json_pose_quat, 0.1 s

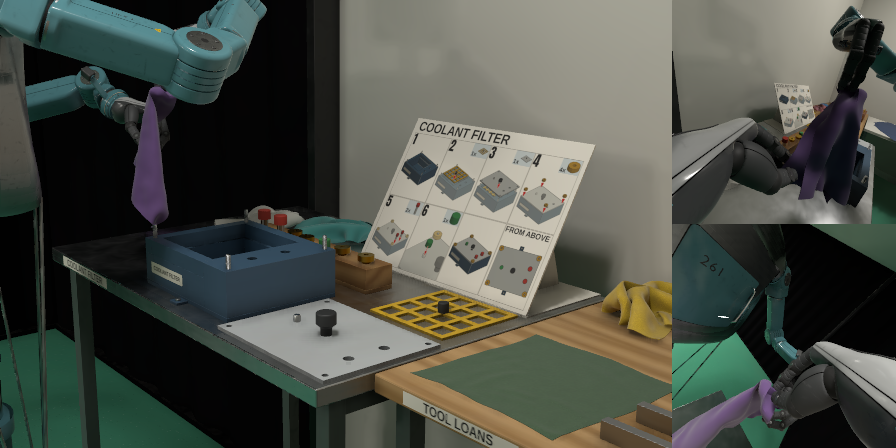R 408 -51 335, -15 34 -93, -36 86 37, 0, tips 16 42 123, 21 55 125, 5 53 124. L 421 61 209, -37 -72 -59, -87 49 -6, 0, tips 16 -41 123, 21 -55 125, 4 -57 124. Base. Camera -447 -1663 511, 60 76 -24, 79 -62 0
{"right": {"position": [0.408, -0.051, 0.335], "rotation": [0.040, 0.194, -0.963, -0.183], "gripper": 0.000, "thumb": [0.016, 0.042, 0.123], "index": [0.021, 0.055, 0.125], "middle": [0.005, 0.053, 0.124]}, "left": {"position": [0.421, 0.061, 0.209], "rotation": [0.377, 0.437, -0.778, 0.250], "gripper": 0.000, "thumb": [0.016, -0.041, 0.123], "index": [0.021, -0.055, 0.125], "middle": [0.004, -0.057, 0.124]}, "base": [0.000, 0.000, 0.000]}

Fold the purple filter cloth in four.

{"right": {"position": [0.415, -0.060, 0.322], "rotation": [0.027, 0.139, -0.975, -0.170], "thumb": [0.017, 0.053, 0.119], "index": [0.021, 0.046, 0.122], "middle": [0.004, 0.052, 0.123]}, "left": {"position": [0.426, 0.074, 0.219], "rotation": [0.315, 0.484, -0.780, 0.243], "thumb": [0.017, -0.054, 0.118], "index": [0.020, -0.045, 0.121], "middle": [0.004, -0.055, 0.123]}}
